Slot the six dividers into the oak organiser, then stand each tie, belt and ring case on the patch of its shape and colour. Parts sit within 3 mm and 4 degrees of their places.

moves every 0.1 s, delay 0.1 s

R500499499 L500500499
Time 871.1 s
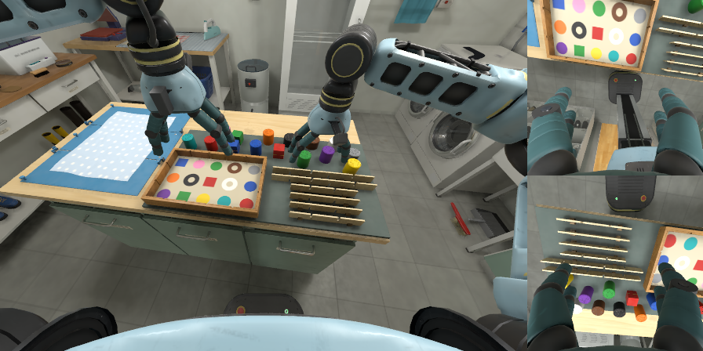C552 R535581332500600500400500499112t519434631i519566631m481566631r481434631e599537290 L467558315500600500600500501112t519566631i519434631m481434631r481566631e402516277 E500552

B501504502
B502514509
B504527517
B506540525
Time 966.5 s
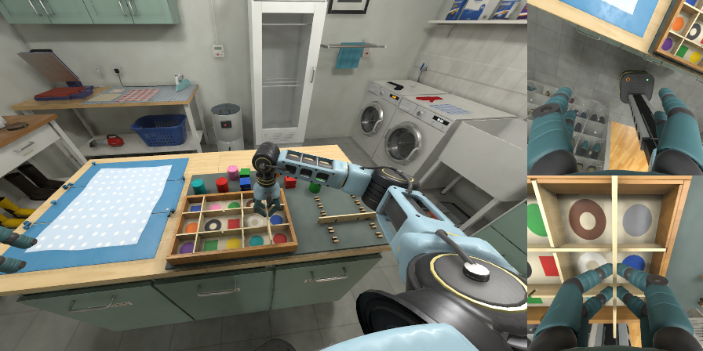C541 R503626347502600497599499513000t519492630i519507631m481506631r481492630e574576322 L400562270500600500589500545112t519566631i519434631m481434631r481566631e382534201 E474541

R500500499501500500500t500523487r500536471
R500502499
R500503499
R501503499501500500500
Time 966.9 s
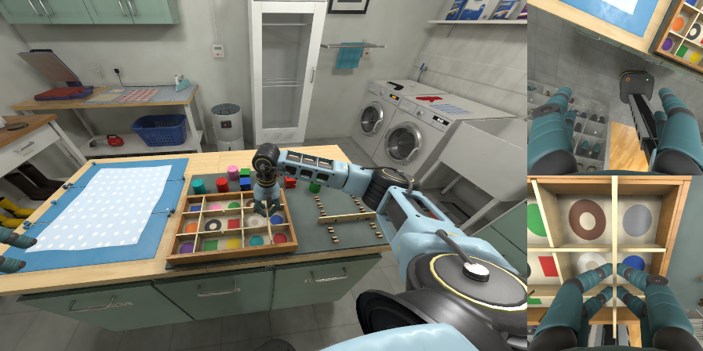C541 R503627347502600498599499513000t519492630i519507631m481506631r481492630e574576322 L400562270500600500589500545112t519566631i519434631m481434631r481566631e382534201 E474541

hold
R501500499
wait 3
R500502499
R500504499
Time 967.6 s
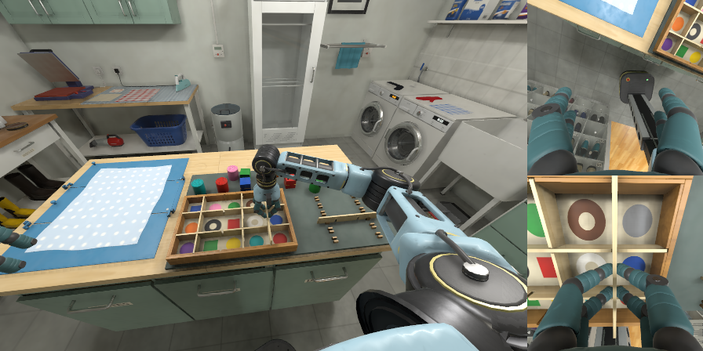C541 R503627347502600499599498513000t519492630i519507631m481506631r481492630e574576321 L400562270500600500589500545112t519566631i519434631m481434631r481566631e382534201 E474541

R501507499
R501507499
R501507499
R501507499
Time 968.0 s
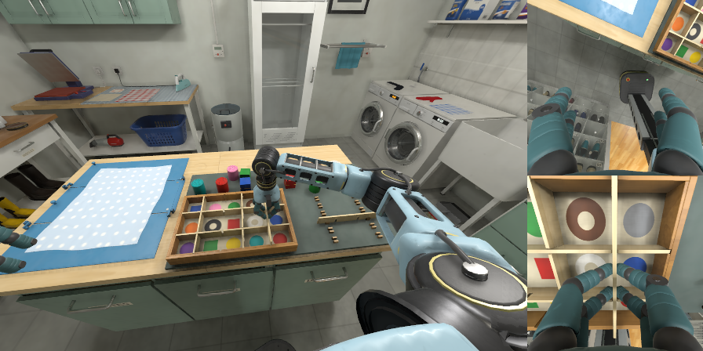C541 R503630347502600499599498513000t519492630i519507631m481506631r481492630e574577321 L400562270500600500589500545112t519566631i519434631m481434631r481566631e382534201 E474541

R501508499
R501508499
R501508499
R501507499
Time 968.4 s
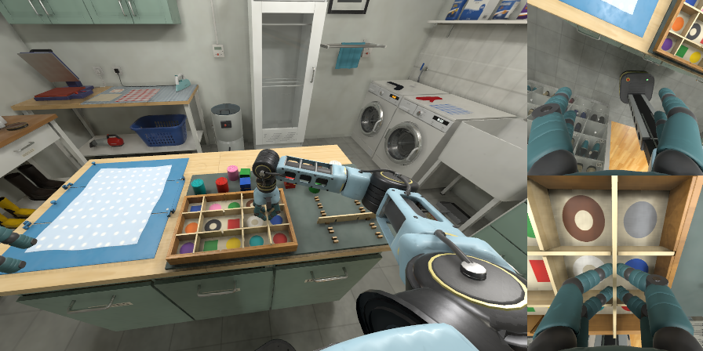C541 R503632347502600499599498513000t519492630i519507631m481506631r481492630e574578321 L400562270500600500589500545112t519566631i519434631m481434631r481566631e382534201 E474541

R501507499
R500506499
hold
hold
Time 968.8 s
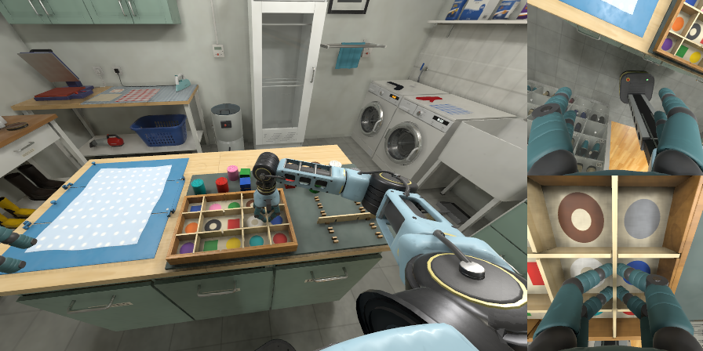C541 R503634347502600499599498513000t519492630i519507631m481506631r481492630e574578321 L400562270500600500589500545112t519566631i519434631m481434631r481566631e382534201 E474541

R501500499
hold
hold
hold
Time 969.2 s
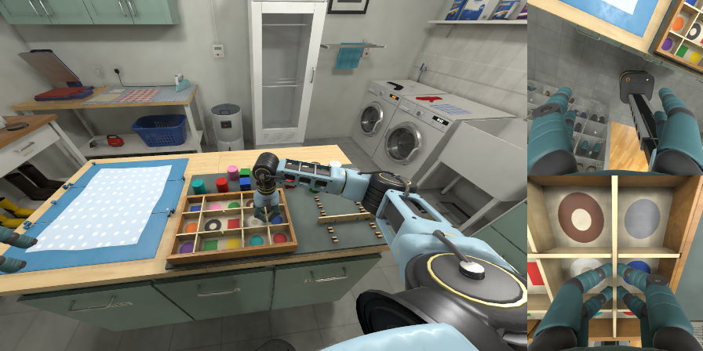C541 R503634347502600499599498513000t519492630i519507631m481506631r481492630e574578321 L400562270500600500589500545112t519566631i519434631m481434631r481566631e382534201 E474541

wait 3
R500503500500500501500
R501505500
hold
hold
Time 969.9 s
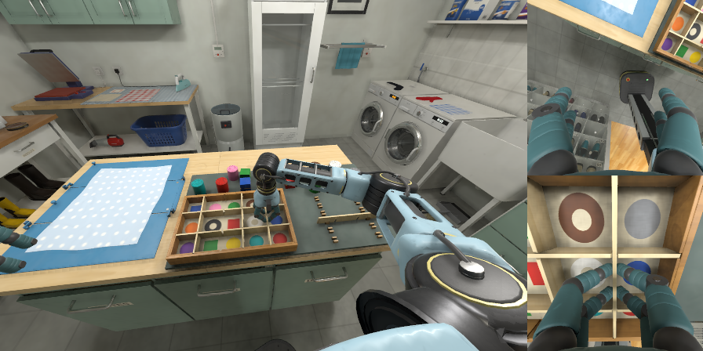C541 R503634347501600499599499513000t519492630i519507631m481506631r481492630e574578321 L400562270500600500589500545112t519566631i519434631m481434631r481566631e382534202 E474541

R500500500
hold
hold
hold
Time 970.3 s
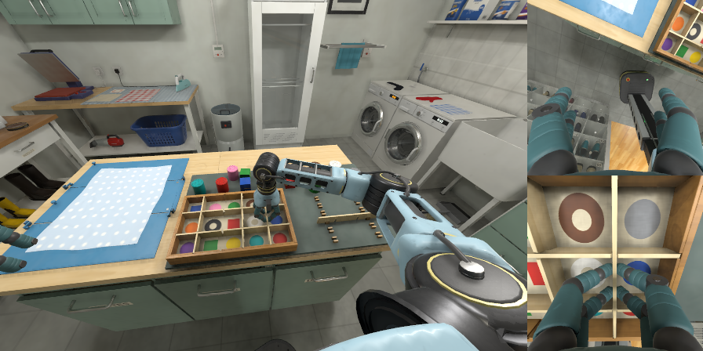C541 R503634347501600499599499513000t519492630i519507631m481506631r481492630e574578321 L400562271500600500589500545112t519566631i519434631m481434631r481566631e382534202 E474541

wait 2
R501501499
R501503500
R501505500
R501506500
R501506500499500500500
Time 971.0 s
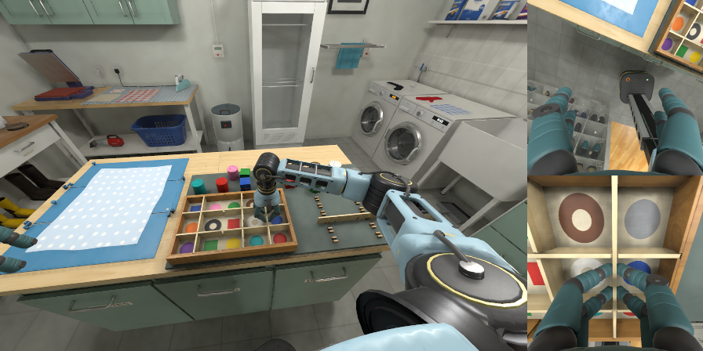C541 R503634347501600499599499513000t519492630i519507631m481506631r481492630e574578321 L400562271500600500589500545112t519566631i519434631m481434631r481566631e382534202 E474541

hold
R501500500500500500500
hold
hold
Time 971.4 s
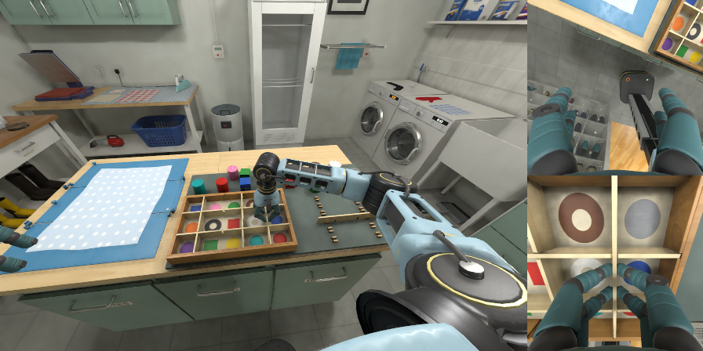C541 R503634347501600499599499513000t519492630i519507631m481506631r481492630e574578321 L400562271500600500589500545112t519566631i519434631m481434631r481566631e382534202 E474541

hold
hold
hold
R500501499
R500504499
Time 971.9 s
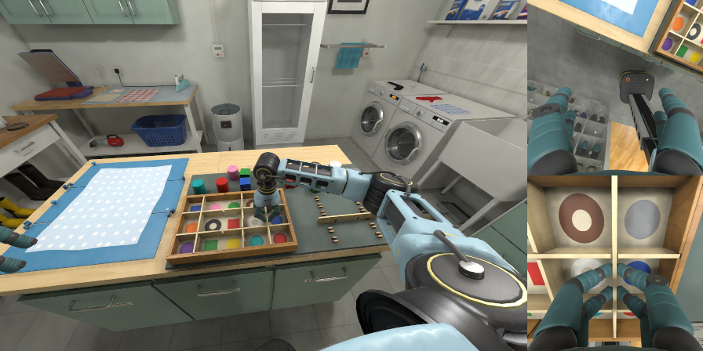C541 R503634347501600499599499513000t519492630i519507631m481506631r481492630e575578321 L400562270500600500589500545112t519566631i519434631m481434631r481566631e382534201 E474541

R500506500
R501506500
hold
R501506500499500499500
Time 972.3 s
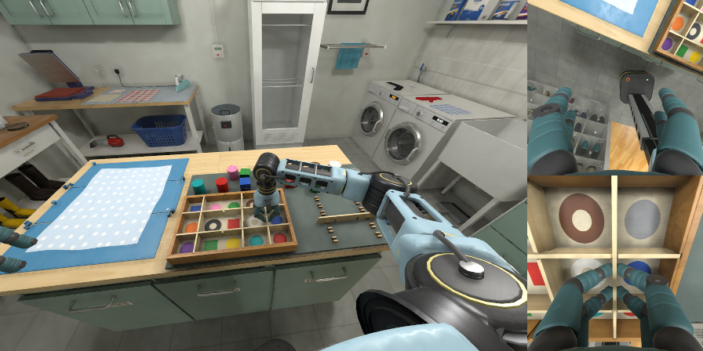C541 R503634348501600500599499513000t519492630i519507631m481506631r481492630e574578321 L400562271500600500589500545112t519566631i519434631m481434631r481566631e382534202 E474541

hold
R501500500500500500500
hold
hold
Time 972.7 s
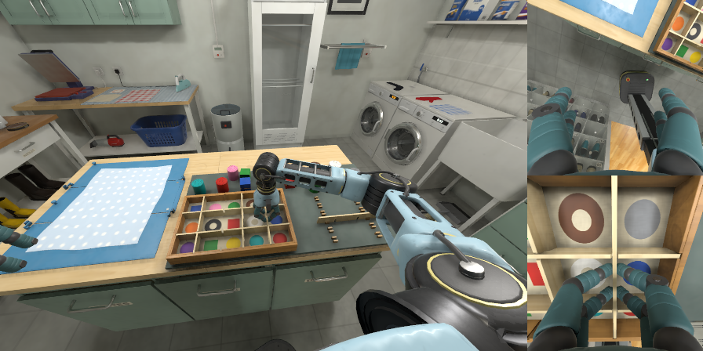C541 R503634347501600499599499513000t519492630i519507631m481506631r481492630e574578321 L400562271500600500589500545112t519566631i519434631m481434631r481566631e382534202 E474541

hold
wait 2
R501502499499500500500
R501505499
R501506500
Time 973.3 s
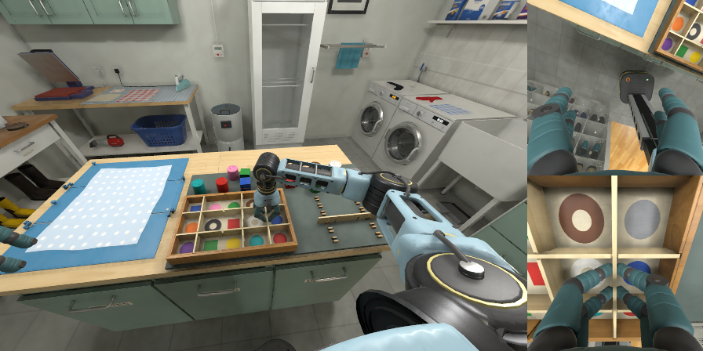C541 R503634347501600499599499513000t519492630i519507631m481506631r481492630e574578321 L400562270500600500589500545112t519566631i519434631m481434631r481566631e382534202 E474541

R501507500
hold
hold
R501500500
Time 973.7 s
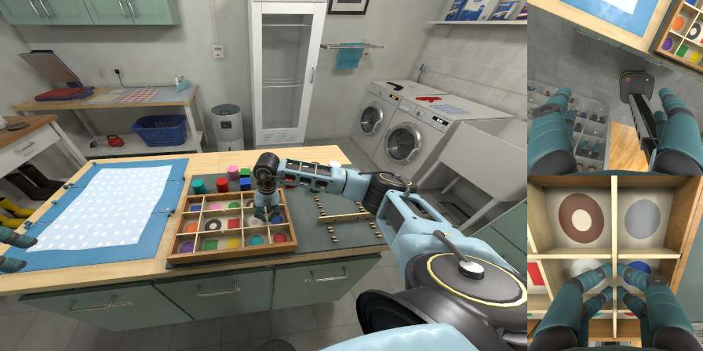C541 R503634348501600499599499513000t519492630i519507631m481506631r481492630e574578322 L400562271500600500589500545112t519566631i519434631m481434631r481566631e382534202 E474541

hold
hold
hold
hold
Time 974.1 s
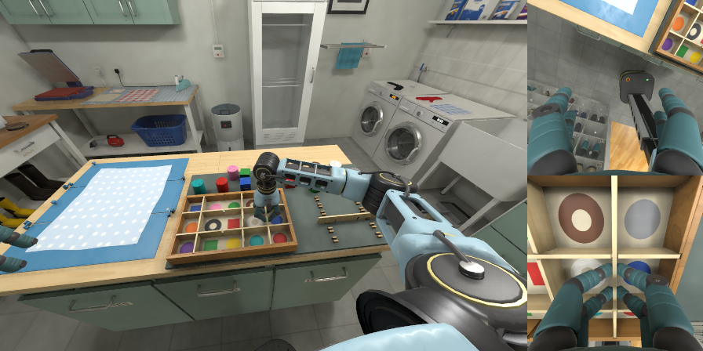C541 R503634347501600499599499513000t519492630i519507631m481506631r481492630e574578321 L400562271500600500589500545112t519566631i519434631m481434631r481566631e382534202 E474541

hold
R500500498
R500497498
R501495498
R501493499
R501492499
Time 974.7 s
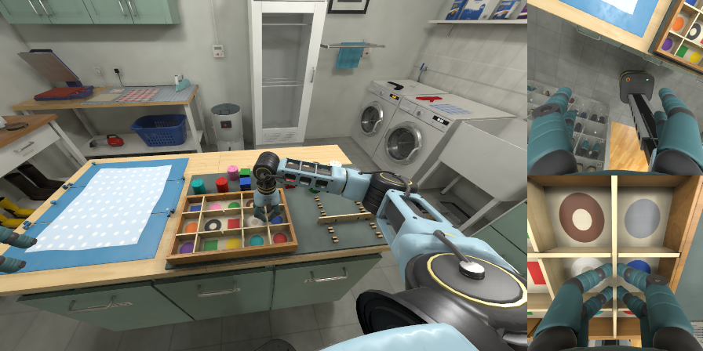C541 R503633347501600499599499513000t519492630i519507631m481506631r481492630e575578321 L400562270500600500589500545112t519566631i519434631m481434631r481566631e382534201 E474541

R501491499
R500491499
R500491499
R500492499
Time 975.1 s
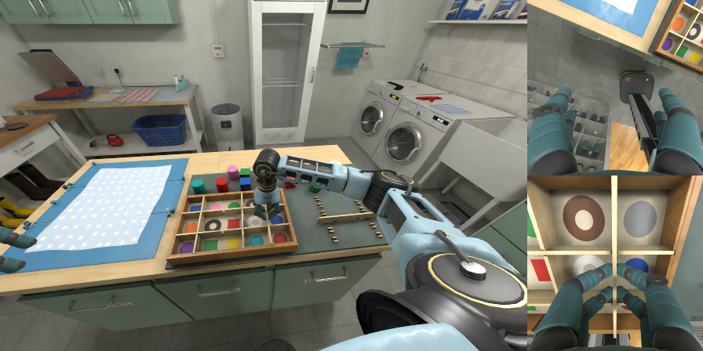C541 R503630347501600499599499513000t519492630i519507631m481506631r481492630e575577321 L400562270500600500589500545112t519566631i519434631m481434631r481566631e382534201 E474541

R501492499
R501492499
R501491499
R501491499
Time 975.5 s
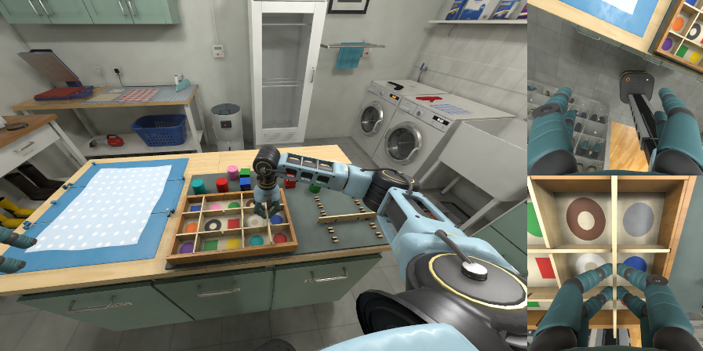C541 R503628347501600499599499513000t519492630i519507631m481506631r481492630e575576321 L400562270500600500589500545112t519566631i519434631m481434631r481566631e382534201 E474541

R500491499
R500491499
R500491499
R501493499
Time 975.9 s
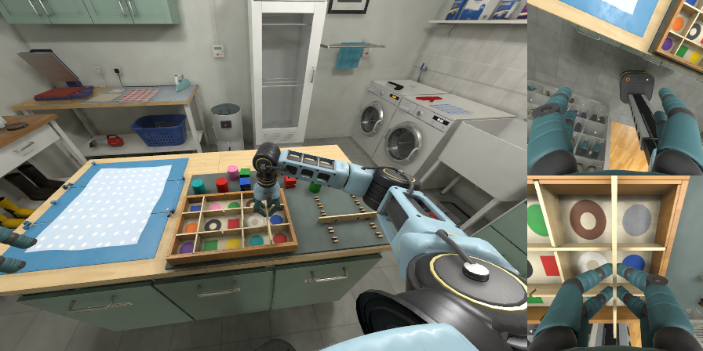C541 R503625347501600499599499513000t519492630i519507631m481506631r481492630e575575321 L400562270500600500589500545112t519566631i519434631m481434631r481566631e382534201 E474541

R501495499
hold
hold
hold
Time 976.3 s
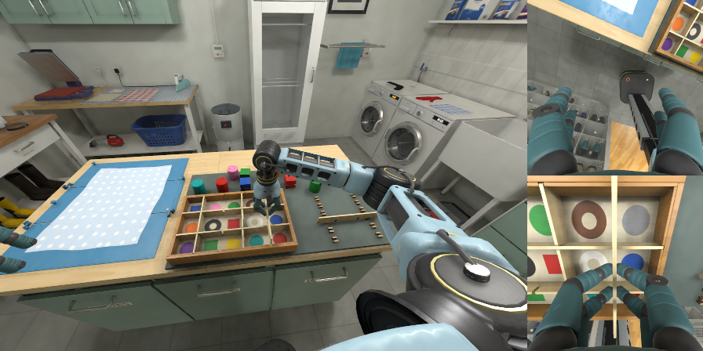C541 R503624347501600498599499513000t519492630i519507631m481506631r481492630e575575322 L400562270500600500589500545112t519566631i519434631m481434631r481566631e382534201 E474541

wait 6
R500500499500500499500
R499500499
R499500499499500499500t499523487m501463469r501537470
R499501499498500499500
R500501499
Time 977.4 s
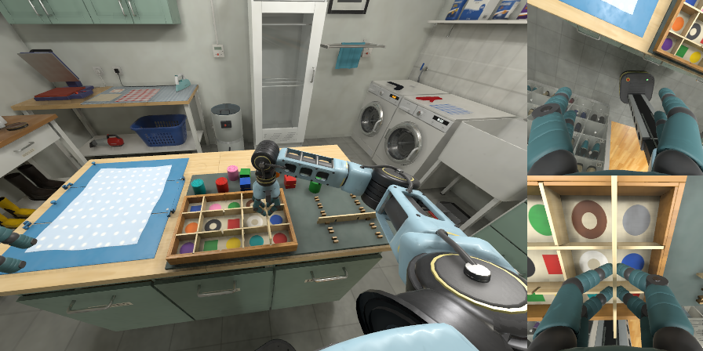C541 R503624347502600498599498513000t518492630i519507631m481506631r481492630e574575322 L400562270500600500589500545112t519566631i519434631m481434631r481566631e382534201 E474541

R501501499
R502501499
hold
R503500499
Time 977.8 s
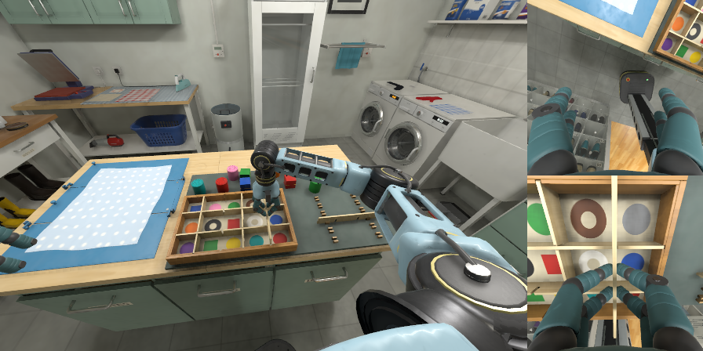C541 R503625347503600497599498513000t518492630i519507631m481506631r481492630e573575322 L400562270500600500589500545112t519566631i519434631m481434631r481566631e382534201 E474541

R503499500499500500500
hold
hold
R501500499
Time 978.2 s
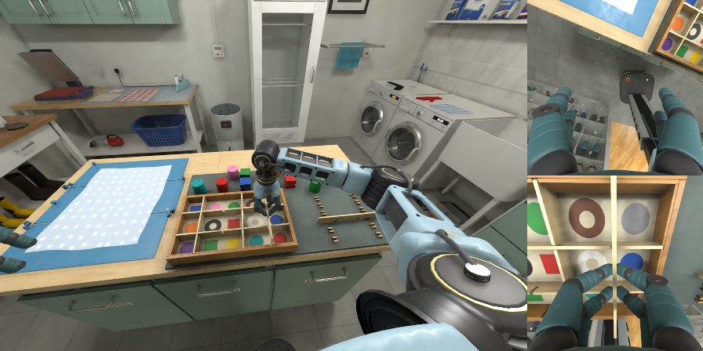C541 R503625347503600496599498513000t518492630i519506631m481506631r481492630e574575322 L400562270500600500589500545112t519566631i519434631m481434631r481566631e382534201 E474541

R500501499
R500502500
R499502501
R499502501501501500500
R498502500501502500500
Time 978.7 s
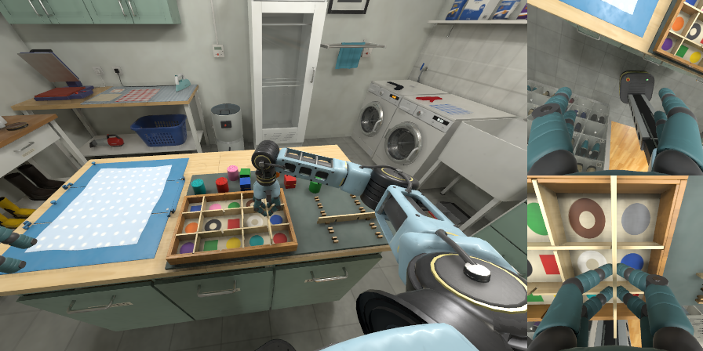C541 R503625347503600496599498513000t518492630i519507631m481506631r481492630e573576322 L400562270500600500589500545112t519566631i519434631m481434631r481566631e382534201 E474541

hold
R499501499502501501500
R501501499
R502501499502499500500
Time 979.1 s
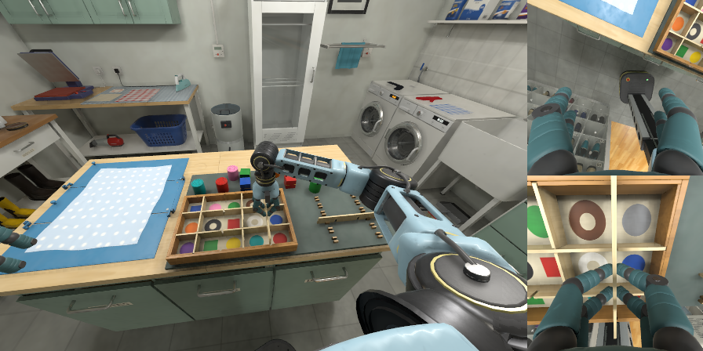C541 R503626347502600497599498511000t518492630i519507631m481506631r481492630e573576322 L400562270500600500589500545112t519566631i519434631m481434631r481566631e382534201 E474541

hold
R502501499501498500500
R503501499
hold
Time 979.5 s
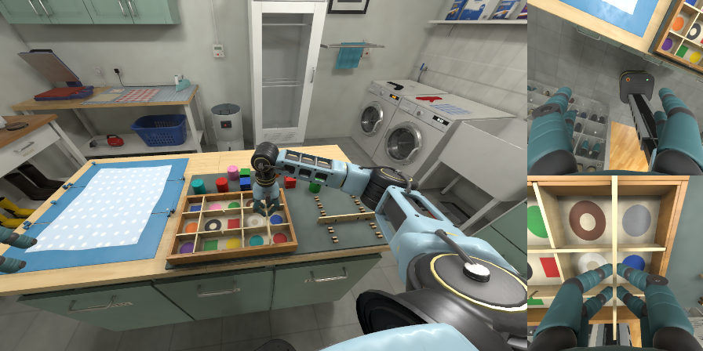C541 R503626347502600498599498512000t518492630i519507631m481506631r481492630e574576322 L400562270500600500589500545112t519566631i519434631m481434631r481566631e382534201 E474541

R503500500501498500500
R503499500
R502499500501499500500
R500500499501501500500
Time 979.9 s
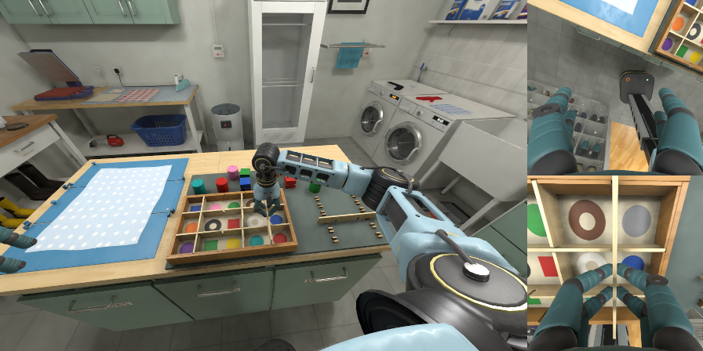C541 R503626347502600498599498514000t518492630i519507631m481506631r481492630e574576322 L400562270500600500589500545112t519566631i519434631m481434631r481566631e382534201 E474541

R500501499
R500503499
hold
hold
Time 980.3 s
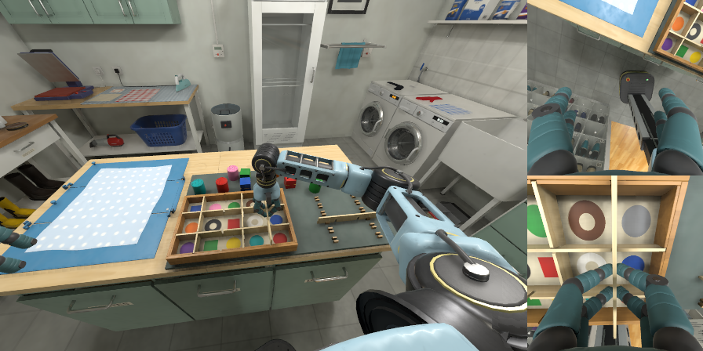C541 R503627347502600499599498513000t518492630i519506631m481506631r481492630e574576322 L400562270500600500589500545112t519566631i519434631m481434631r481566631e382534201 E474541

hold
hold
R501501499
R501503499
R501505499
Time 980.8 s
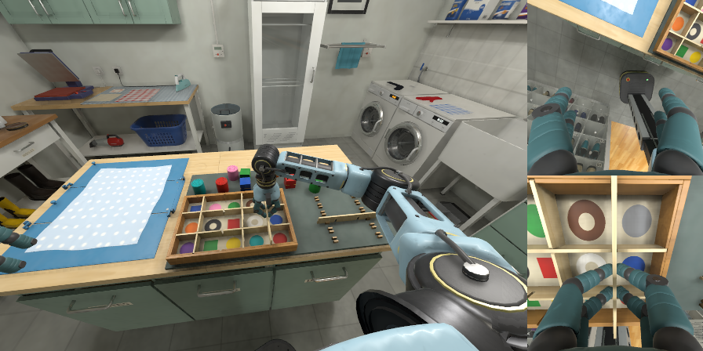C541 R503627347502600499599498513000t518492630i519507631m481506631r481492630e574576321 L400562270500600500589500545112t519566631i519434631m481434631r481566631e382534201 E474541

R501506499
R501507499
R501507499
R501507499
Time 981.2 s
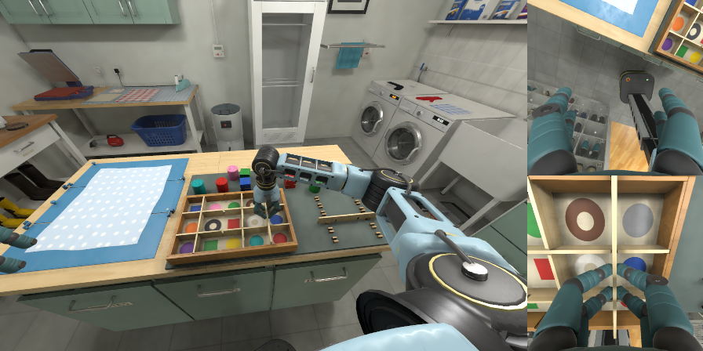C541 R503630347502600499599498513000t518492630i519507631m481506631r481492630e574577321 L400562270500600500589500545112t519566631i519434631m481434631r481566631e382534201 E474541

R501508499
R501508499
R501508499
R501507499
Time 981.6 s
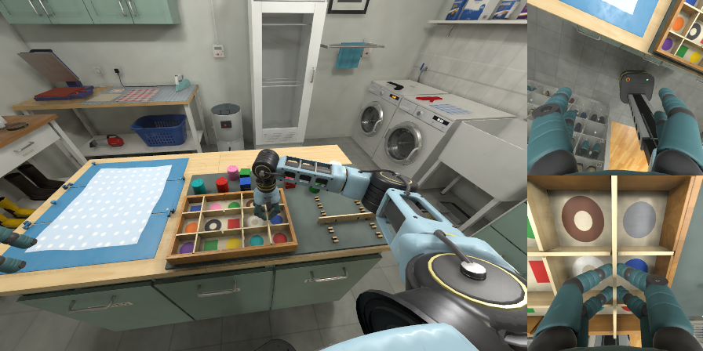C541 R503632347502600499599498513000t518492630i519507631m481506631r481492630e574578321 L400562270500600500589500545112t519566631i519434631m481434631r481566631e382534201 E474541

R501507499
R500506499
hold
R501499499
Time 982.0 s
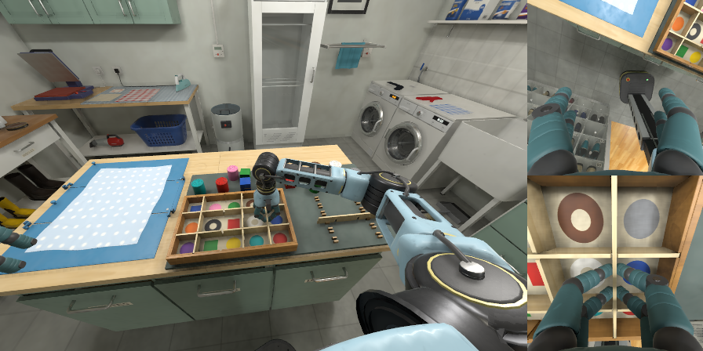C541 R503634347502600499599498513000t518492630i519507631m481506631r481492630e574578321 L400562270500600500589500545112t519566631i519434631m481434631r481566631e382534201 E474541

hold
hold
hold
hold
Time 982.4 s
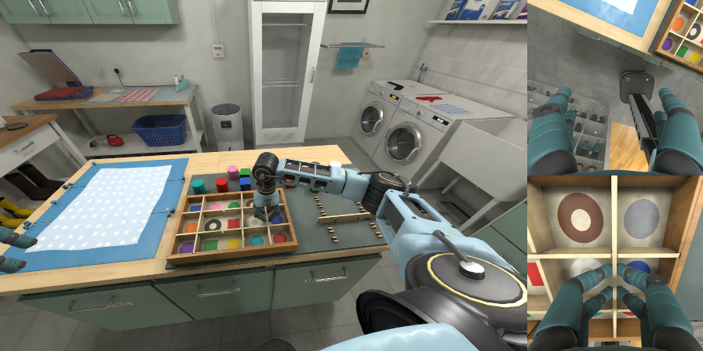C541 R503634347502600499599498513000t518492630i519507631m481506631r481492630e574578321 L400562270500600500589500545112t519566631i519434631m481434631r481566631e382534201 E474541

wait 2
R500501499
R500503499500500501500
R500504499
hold
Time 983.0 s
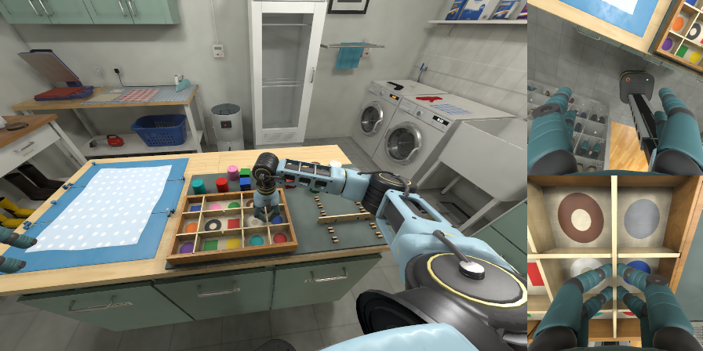C541 R503634347502600500599498513000t518492630i519507631m481506631r481492630e574578321 L400562270500600500589500545112t519566631i519434631m481434631r481566631e382534201 E474541

R501500500
Rt501523487i500465473m500463470
hold
hold
